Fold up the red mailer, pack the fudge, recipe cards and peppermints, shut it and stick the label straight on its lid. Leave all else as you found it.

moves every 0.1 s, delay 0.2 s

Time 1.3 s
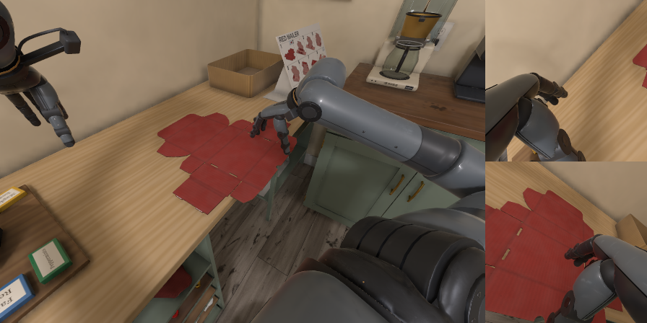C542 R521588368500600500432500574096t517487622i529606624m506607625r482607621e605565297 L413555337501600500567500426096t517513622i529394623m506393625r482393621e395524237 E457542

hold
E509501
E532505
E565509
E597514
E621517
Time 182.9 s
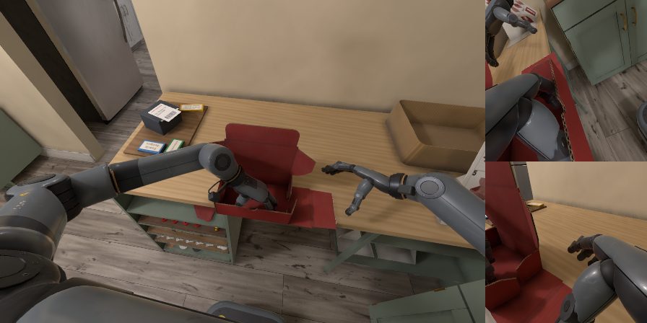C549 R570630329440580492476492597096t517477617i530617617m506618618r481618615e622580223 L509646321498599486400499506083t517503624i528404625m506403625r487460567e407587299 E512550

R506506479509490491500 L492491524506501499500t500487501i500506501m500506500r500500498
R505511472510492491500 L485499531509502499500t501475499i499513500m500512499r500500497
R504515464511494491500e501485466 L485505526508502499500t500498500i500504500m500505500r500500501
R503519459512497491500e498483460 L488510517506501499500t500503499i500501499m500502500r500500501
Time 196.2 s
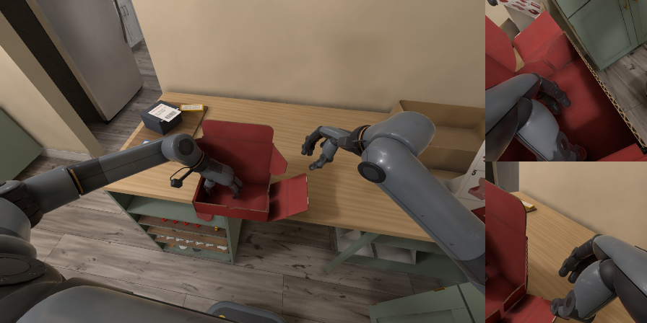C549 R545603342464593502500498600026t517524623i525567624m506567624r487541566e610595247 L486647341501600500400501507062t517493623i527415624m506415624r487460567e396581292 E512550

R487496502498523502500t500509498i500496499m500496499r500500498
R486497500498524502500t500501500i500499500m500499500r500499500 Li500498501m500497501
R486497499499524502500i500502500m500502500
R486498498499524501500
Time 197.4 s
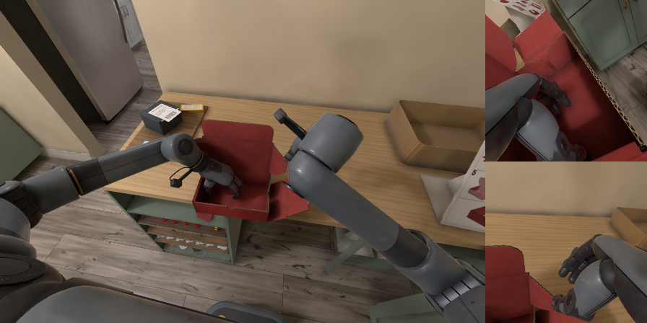C549 R533599341468591524566503575027t517525623i525568625m506569624r487540567e593602262 L486647341501600500400501506062t517493623i527414625m506414625r487460567e396581292 E512550

R501502503
hold
hold
Lm500496501
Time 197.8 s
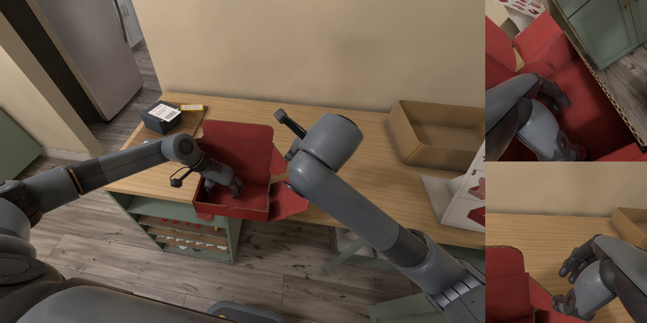C549 R534600341468591524566503575027t517525623i525568625m506569624r487540567e594602262 L486647341501600500400501506061t517492624i527414625m506414625r487460567e396581292 E512550

hold
R500503502t500503500i500497500m500498500 Lt500500499i500497499
R496514504t500505500i500495500m500495500
R491525506i499495500 Lt500501499
R490527507500500501500t500504500i499495500m500495500
R492522507t500503500i499495500m500495500
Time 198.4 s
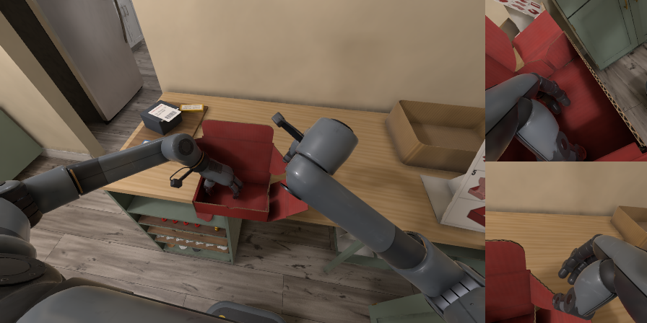C549 R532605342468591524566503575019t517529623i525564625m506565624r487540567e593604261 L486647341501600501400501506063t517493623i527412624m506414624r487460567e396581292 E512550

R495513505t500503500i499494500m500495500
Rt500503500i499494500m500495500 Li500501501
Rt500504500i499494500m500495500 Lt500499501m500495502
Ri499494500m500495500
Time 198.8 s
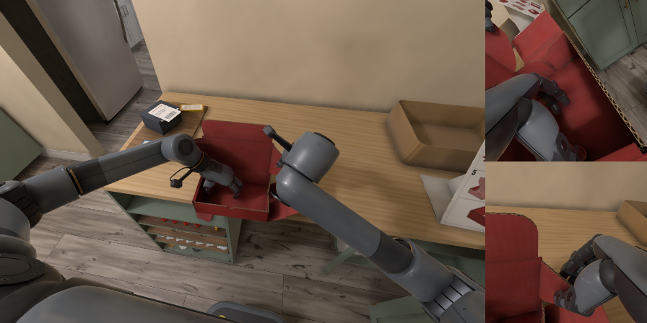C549 R529611344467591524566504575009t517533623i524557625m506559625r487540567e592605260 L486647341501600501400501506063t517493623i527412624m506414624r487460567e396581292 E512550

Rt500504500i500495499m500495500 Li500502501
Rt500504500m500495500 Li500502500
Rt500501500m500500499
Rt501511496i499492497m500496497r500500498 Lm500494501
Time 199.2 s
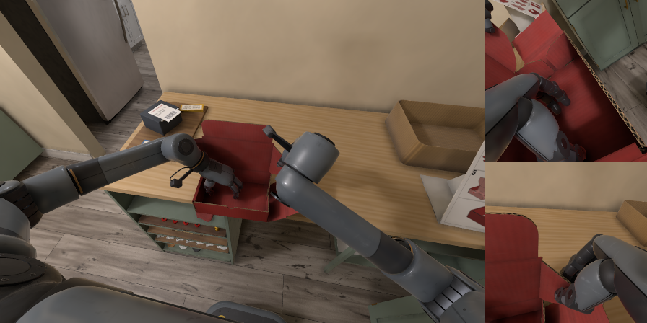C549 R529611344467591525566504575001t517535624i524553625m506553625r487540567e592605260 L486647341501600500400501506063t517493624i527412625m506415625r487460567e396581292 E512550

Rt502522490i499486494m500491494r500500497 Li500503500
Rt504530485i499482492m500487493
Rt504528486r500500497 Li500503500
R501500502499499500500r500500497 Li500504500m500493502
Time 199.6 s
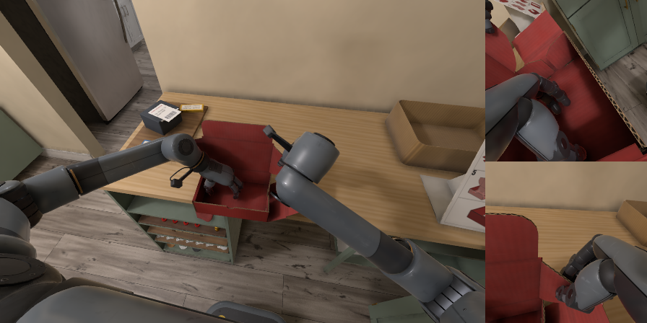C549 R529611344467591525566504575000t517538622i524552624m506552623r487540564e591605260 L486647341501600500400501506063t517493624i527412625m506415624r487460567e396581292 E512550

R504500506500492500500t504527487e511493498
R507500509500484500500r500500497
R507500510500480500500r500500497
R506500510500479500500
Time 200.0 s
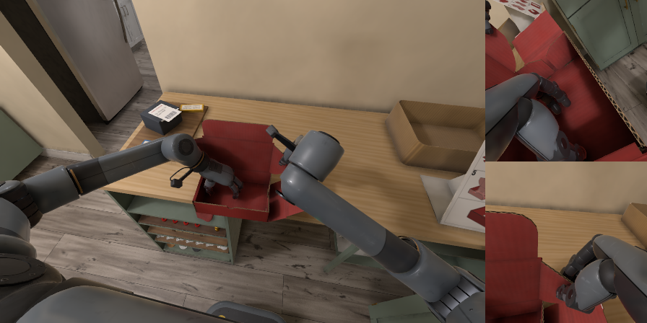C549 R531611346465591520556504583000t517538623i524552624m506551623r487540561e596603259 L486647341501600501400501506061t517492624i527415625m506414625r487460567e396581292 E512550

R505500510500480501500r500501498
R505500510500480501500 Li500501500m500493501
R504500510500479500500 Lt501500500
R503500510500479500500r500501498
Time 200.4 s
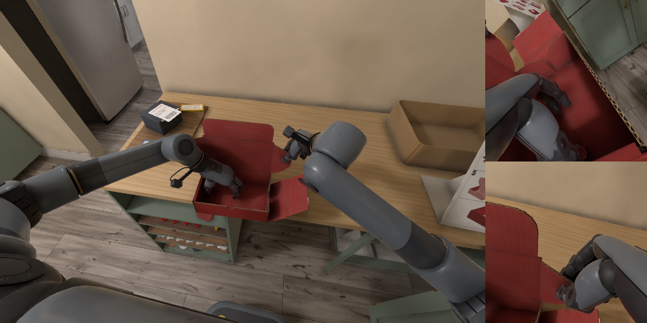C549 R532611349460591508528504596000t517538623i524552625m506551623r487541558e602599257 L486647341501600501400501506061t517492624i527415625m506414625r487460567e396581292 E512550

R503500510500480500500
R502500510500480500500 Li500501500
R501500510500479501500 Li500501500
R501499510500479501500 Li500500501m500493501
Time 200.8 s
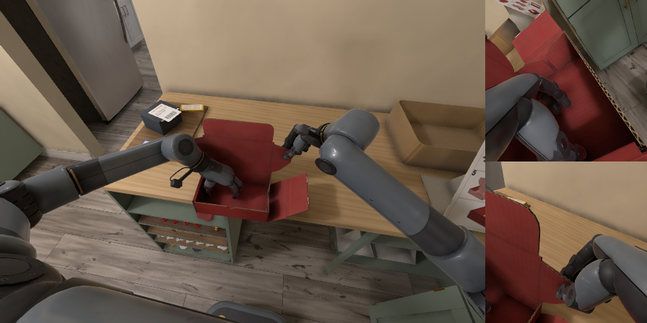C549 R532611352460591494493504600000t517538623i524552625m506551623r487542556e605594260 L486647341501600501400501507061t517492624i527415625m506414624r487460567e396581292 E512550

R500499510500480500500 Li500500501
R499499510500480500500 Li500499500
R498499510500479500500 Lm500494501
R497499510500479500500 Lt500501499m500495501
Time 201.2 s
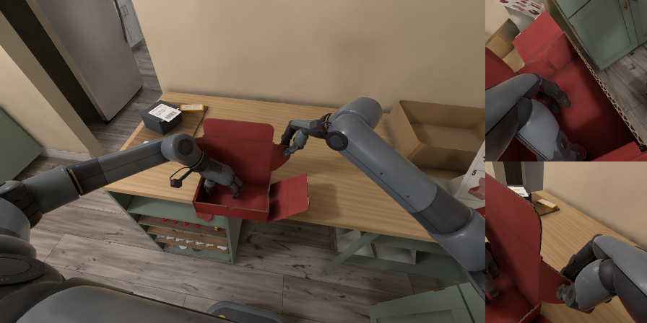C549 R532611355463591483467504594000t517538623i524552625m506551623r487542556e605589265 L486647341501600500400501507062t517492624i527415625m506412625r487460567e396581292 E512550

R497499509500479501500
R497499508501482501500 Lm500496502
R500499503500498500500
R503499497500514500500 Lt500500501
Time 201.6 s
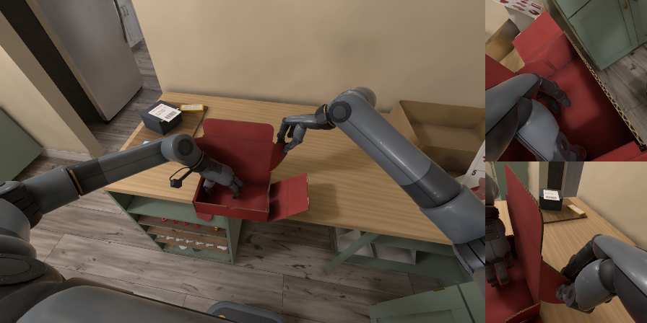C549 R531611358469591473440503580000t517538623i524552625m506551623r487542556e601585273 L486647340502600500400502507063t517493623i527415625m506412624r487460567e396581291 E512550

R505499494500520500500 Lt500500501m500497502
R505499493500521500500 Li500498500
R504499494500521500500 Li500499500m500497501
R504500494499521500500
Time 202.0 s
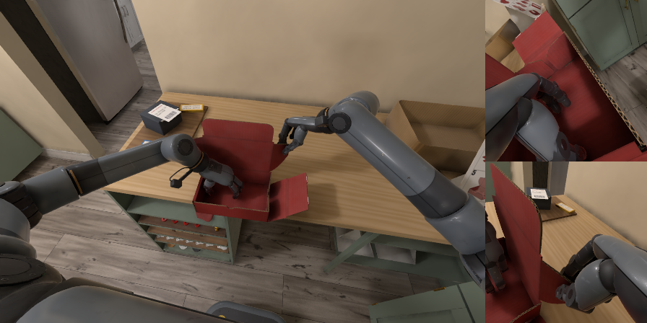C549 R532611355462591484467503594000t517538623i524552625m506551623r487542556e605588266 L486647341502600501400502506063t517493623i527413625m506413625r487460567e396582292 E512550

R503500494499521500500 Li500501500
R503499494500520499500t503521491i499487494m500491495r500501500 Lm500498501
R503498496500513499500t501507498i500495499m500497499e502502494
R503497500499506500500t500499500i500501500m500501500r500499500
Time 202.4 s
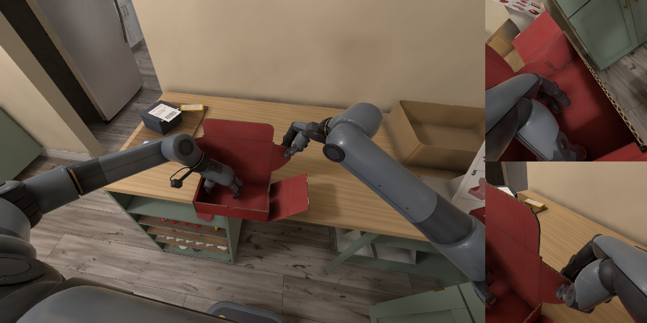C549 R533611352459591495494503600000t517538623i524552625m506551623r487542556e606592260 L486647341501600501400501506063t517493623i527413625m506412624r487460567e396581292 E512550

R503496501t500499500i500501500r500499500
R503495501500501500500t500501499i500499499m500499499 Lm500499501
R505492501t500501499i500500499m500500499 Li500501500
R507488501t500499500i500503500m500503500
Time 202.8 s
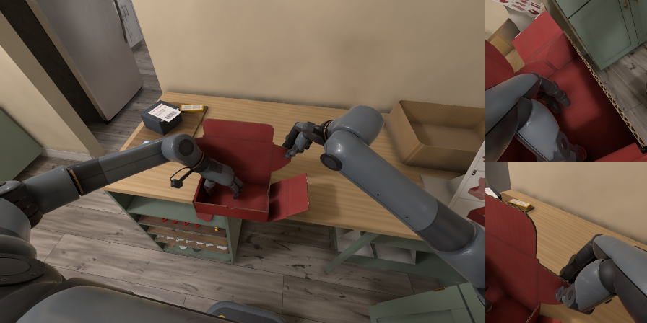C549 R533609352459591498501503600001t517535623i524553625m506553623r487542556e607592259 L486647341501600501400501507063t517493624i527414625m506413624r487460567e396582292 E512550

R511482500501498500500t500492500i501514501m500511500r500499503 Lt500499500
R515479498503495499500t500484500i502519500m500518501r500499505
R517489493506489498500t500481500i502519499m500519501r500498506 Lm500499502
R517501488509483498500t500482500i502517499m500519501r500499506 Lm500500502
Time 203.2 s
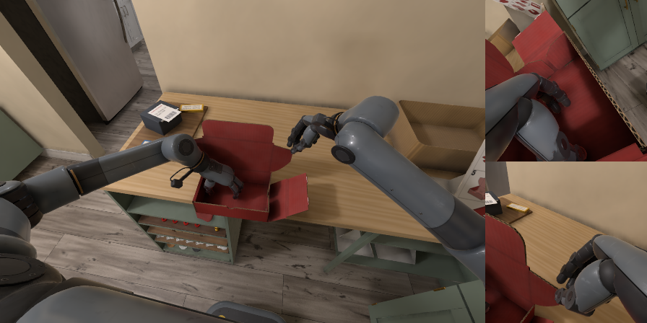C549 R538602351460591498497501600017t517529623i525564625m506562623r487541559e610588258 L486647341501600501400501506063t517493623i527414625m506413624r487460567e396581292 E512550

R517506486510482498500t500490501i501511500r500500505
R518506487510482498500r500501504 Lt500498501
R517506487510481498500
R517506487510481498500
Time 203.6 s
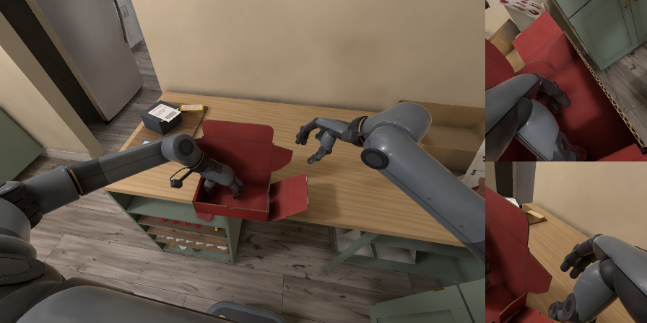C549 R546603345463593502471486595052t517512624i527581625m506581624r487540565e617585246 L486647341502600501400502506063t517494623i527414625m506413625r487460567e396582292 E512550

R517506487510482498500
R516505488510483498500
R510503493506489499500 Lm500500501
Lt500497500
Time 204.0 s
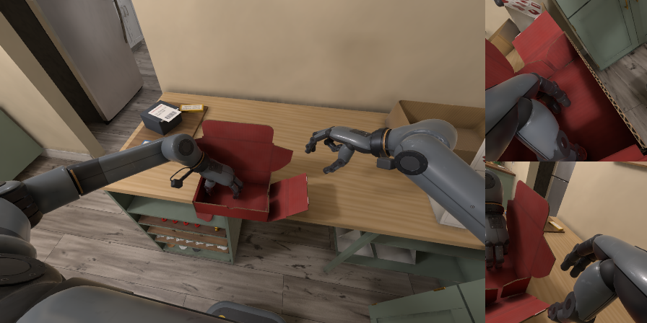C549 R554605338464593507446473580052t517512624i527581625m506581624r487541566e621582236 L486647341501600501400501506063t517493624i527414625m506413625r487460567e396581292 E512550

hold
Lt500497499
hold
Lm500501501
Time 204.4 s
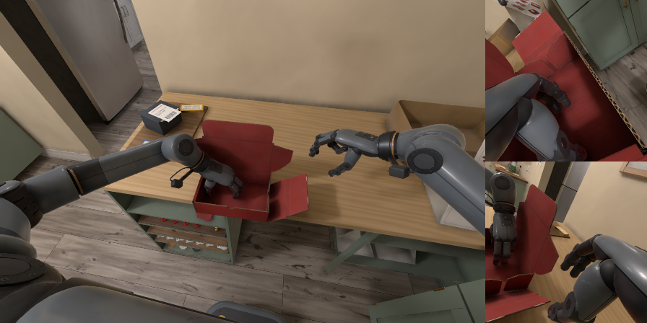C549 R555605338464593507443472578052t517512624i527581625m506581624r487541566e621582235 L486647341501600501400501506063t517493624i527414625m506413625r487460567e396581292 E512550

R504507497503497501500t500502499i500499500m500499500
R511517490508493503500t500509499i500497500m500497500r500500499
R516524484512490504500t500504500i500498500m500498500r500499500
R518526482513489505500t500505500i500498500m500498500 Li500499500m500502501
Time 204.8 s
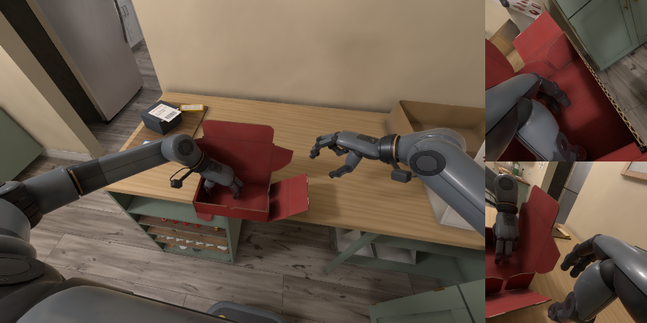C549 R557608335462592511440466573049t517515623i527580625m506580624r487541566e621583231 L486647341502600501400502507063t517493623i527414625m506413625r487460567e396582292 E512550

R517526483513489505500t501512499i499493500m500494499r500500498
R517526484513488505500t500501500i500499500m500499500r500501500
R515526485512488505500t500496500i500499500m500499500 Lt500496501
R512526487510487505500r500500502
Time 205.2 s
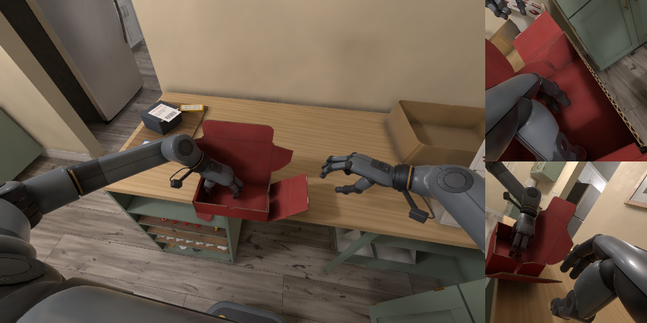C549 R565620327451584523432446550036t517523623i526576625m506576624r487540565e616592219 L486647341502600501400502506063t517493623i527414625m506413624r487460567e396582292 E512550

R506526491508486505500t500497500i500499500m500499500 Lm500503501
R499526495506485505500i500499500
R492525499504484505500
R488524503503483505500 Lt501496500
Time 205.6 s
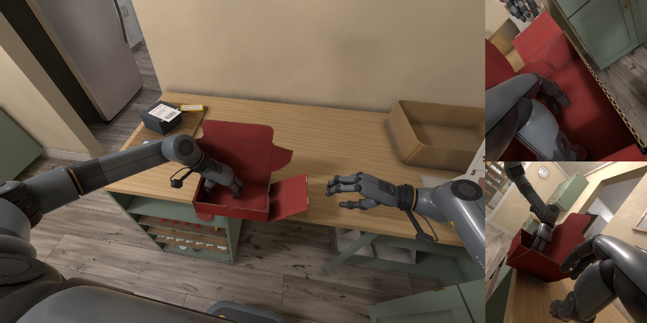C549 R566631322439576522429435528041t517518623i526576625m506576624r487540567e609600220 L486647341501600501400501506063t517493624i527414625m506413625r487460567e396581292 E512550

R483520505501485504500
R477514505500489502500
R474505505500494501500 Lt501495500
R474495506500498501500e497502506 Lm500503501
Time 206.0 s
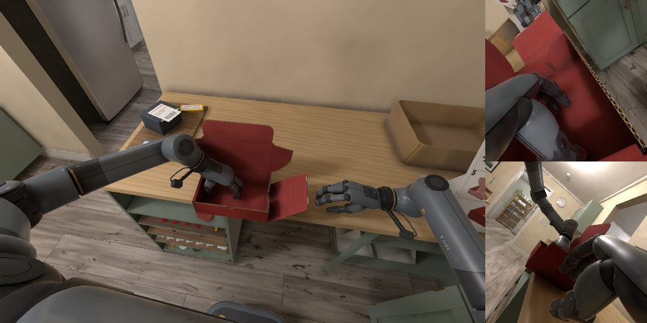C549 R557638323432572511429431512041t517518623i526576625m506576624r487540567e604605232 L486647341501600501400501507063t517493624i527414625m506413624r487460567e396581292 E512550

R475489505500500501500t500499500i500501500m500501500
R476485505500500502500 Lt500495500m500504501
R476484505500500503500t500497500i500502500m500503500
R475485506500501503500t500498500i500502500
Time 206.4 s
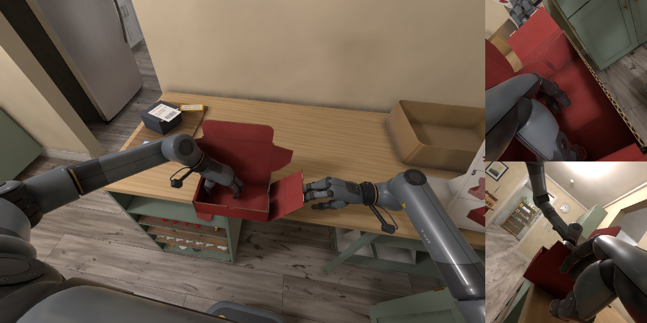C549 R546632325430570510430429511042t517517623i526576625m506576624r487540567e603606234 L486647341501600501400501507063t517493624i527414625m506413624r487460567e396581292 E512550

R475489505500500502500t500497500i500502500m500503500
R477493504500500502500
R479495505t500498500i500502500m500503500
R480497505m500503501
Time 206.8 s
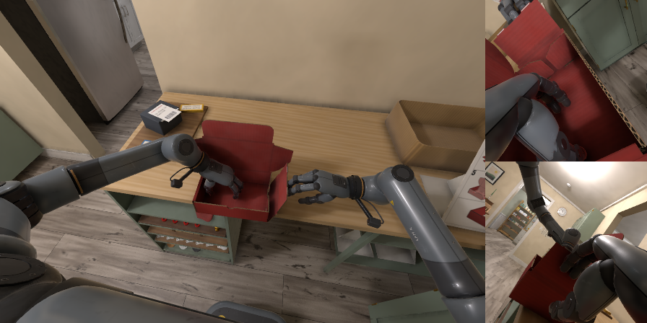C549 R536628327428568511433427511047t517515623i526578625m506579624r487540567e600608236 L486647341501600501400501507063t517493624i527414625m506413624r487460567e396581292 E512550

R480500504500500501500t500497500i500504500m500506501 Lt500494500m500505501
R481504504501500503500
R481506504t500497500i500503500m500505500e494503505
R481508504500500497500t500498500i500502500m500504500e498500506 Li500500501
